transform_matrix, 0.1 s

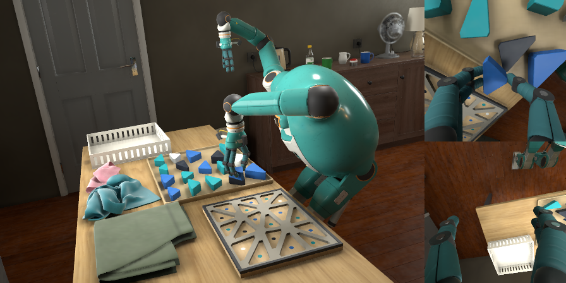R 299 -400 1093, 0 0 -100, 0 100 0, 126, tips 0 -75 146, 12 74 147, -12 74 147. L 422 310 835, 0 -1 -100, -78 -63 0, 35, tips 0 27 145, 12 -26 147, -12 -26 147. Base. Camera 658 1480 1361, -12 -94 -33, -98 16 -9
right matrix: -1.000 0.001 0.001 0.299 0.001 1.000 0.002 -0.400 -0.001 0.002 -1.000 1.093; gripper: 0.126; thumb: 0.000 -0.075 0.146; index: 0.012 0.074 0.147; middle: -0.012 0.074 0.147
left matrix: 0.631 -0.776 0.002 0.422 -0.776 -0.631 -0.005 0.310 0.005 0.002 -1.000 0.835; gripper: 0.035; thumb: 0.000 0.027 0.145; index: 0.012 -0.026 0.147; middle: -0.012 -0.026 0.147
base: 0.000 0.000 0.000

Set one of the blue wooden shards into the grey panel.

right matrix: -1.000 0.001 0.001 0.299 0.001 1.000 0.000 -0.400 -0.001 0.000 -1.000 1.093
left matrix: 0.690 -0.724 0.005 0.414 -0.724 -0.690 0.003 0.370 0.001 -0.006 -1.000 0.835; gripper: 0.020; thumb: 0.000 0.018 0.143; index: 0.012 -0.019 0.145; middle: -0.012 -0.019 0.145
